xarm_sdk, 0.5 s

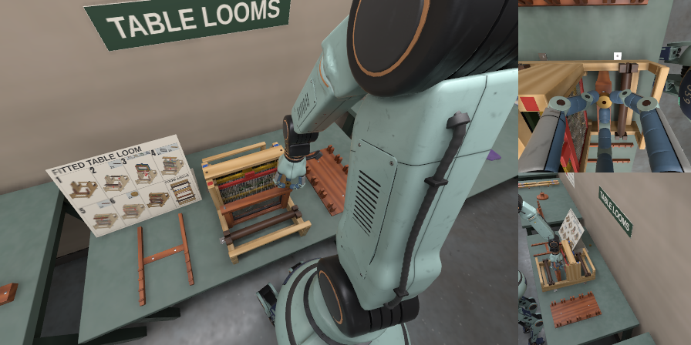R 302 -109 196, 0 -1 -100, -76 65 0, 19, tips 0 -18 147, 15 9 146, -16 9 147. Base. Head -31 54. Camera 35 172 779, 50 -30 -81, -52 -86 0
arm.set_servo_cartesian([301.7, -109.4, 196.4, -179.7, -0.2, -130.5])
arm.set_gripper_position(116)
arm.move_thumb(0.0, -17.9, 146.9)
arm.move_index(14.6, 8.5, 146.2)
arm.move_middle(-15.7, 9.1, 146.7)
base.move(0.0, 0.0, 0.0)
head.move(-31.2, 54.2)

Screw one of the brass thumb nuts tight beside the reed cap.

arm.set_servo_cartesian([303.6, -112.8, 186.5, -180.3, 0.2, -130.6])
arm.set_gripper_position(26)
arm.move_thumb(0.0, -12.1, 144.6)
arm.move_index(9.0, 4.8, 143.5)
arm.move_middle(-8.9, 4.4, 143.6)
base.move(-0.1, 0.0, 0.0)
